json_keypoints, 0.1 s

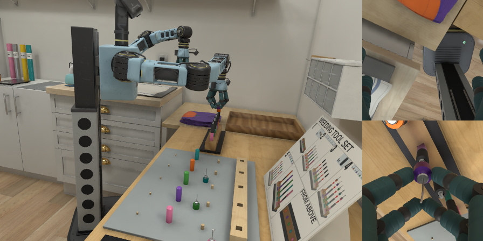R 511 -86 173, 0 0 -100, 58 -82 0, 14, tips 18 -15 130, 19 15 130, -19 6 127, -19 -7 128. L 393 225 299, 0 0 -100, 0 -100 0, 112, tips 19 66 131, 19 -66 131, -19 -66 131, -19 66 131. Base. Camera 66 -1250 466, 22 93 -29, 98 -21 6
{"right": {"points": [510.8, -85.4, 293.4, 501.3, -72.3, 173.3, 520.7, -99.7, 173.5], "thumb": [18.5, -14.7, 130.3], "index": [18.6, 15.1, 130.4], "middle": [-18.6, 6.4, 127.2], "ring": [-18.6, -7.4, 127.5]}, "left": {"points": [393.5, 225.1, 418.8, 393.3, 159.1, 298.8, 393.3, 290.8, 298.7], "thumb": [18.6, 66.1, 131.0], "index": [18.6, -66.1, 131.0], "middle": [-18.6, -66.1, 131.0], "ring": [-18.6, 66.1, 131.0]}, "base": [0.0, 0.0, 0.000]}

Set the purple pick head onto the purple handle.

{"right": {"points": [510.8, -87.0, 288.3, 504.9, -78.9, 168.3, 516.4, -95.2, 168.3], "thumb": [18.5, -7.6, 127.7], "index": [18.6, 3.5, 126.2], "middle": [-18.6, 3.9, 125.6], "ring": [-18.6, -5.6, 126.4]}, "left": {"points": [393.5, 225.1, 418.8, 393.2, 159.0, 298.9, 393.2, 290.7, 298.7]}, "base": [-0.1, 0.1, 0.000]}
